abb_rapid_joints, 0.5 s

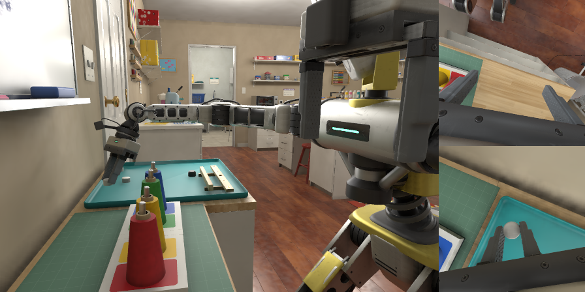R joints 92 57 -90 67 -80 66 -21, 601 -376 68, 41 24 -88, 50 -86 0, 27. L joints 138 57 -101 108 125 -110 55, 340 253 269, 0 0 -100, 0 100 0, 110. Torso joints 225. Base. Camera 535 459 304, -30 -94 -18, -95 31 0
T_ROB_R: MoveAbsJ [92.0,56.6,-90.0,67.5,-79.8,65.6,-21.4], vmax, fine, tool0;
T_ROB_R: g_MoveTo 26.6;
T_ROB_L: MoveAbsJ [138.4,56.8,-100.9,107.6,124.9,-110.0,54.5], vmax, fine, tool0;
T_ROB_L: g_MoveTo 110.0;
Set_torso [225.1];
Set_base [0.0,0.0,0.0];

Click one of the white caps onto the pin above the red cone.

T_ROB_R: MoveAbsJ [104.7,51.8,-86.0,63.1,-80.1,81.6,-18.0], vmax, fine, tool0;
T_ROB_R: g_MoveTo 0.0;
